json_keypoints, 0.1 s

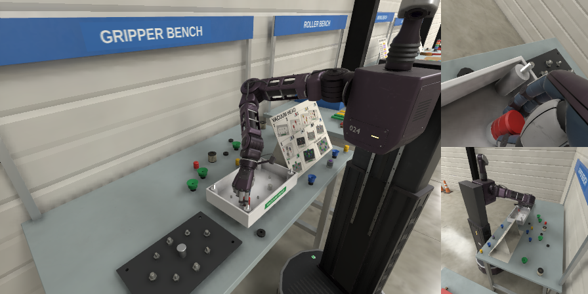R 417 -178 76, 0 0 -100, 80 61 0, 18, tips 11 23 104, 20 54 105, 5 53 105, -9 36 47, -18 35 43. Base. Camera 794 344 635, -42 -78 -47, -87 49 -3
{"arm": {"points": [417.7, -178.1, 195.7, 402.2, -189.5, 75.8, 432.3, -166.6, 75.7], "thumb": [11.3, 23.0, 104.3], "index": [19.7, 53.7, 105.3], "middle": [5.4, 52.9, 105.3], "ring": [-8.7, 35.7, 47.4], "little": [-18.3, 34.7, 43.2]}, "base": [0.0, 0.0, 0.000]}

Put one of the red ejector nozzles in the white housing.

{"arm": {"points": [417.9, -178.2, 200.2, 408.1, -185.4, 80.2, 427.1, -170.8, 80.2], "thumb": [11.3, 24.0, 104.3], "index": [20.7, 53.8, 105.3], "middle": [5.5, 51.9, 105.3], "ring": [-8.9, 35.1, 47.0], "little": [-18.0, 34.7, 43.2]}}
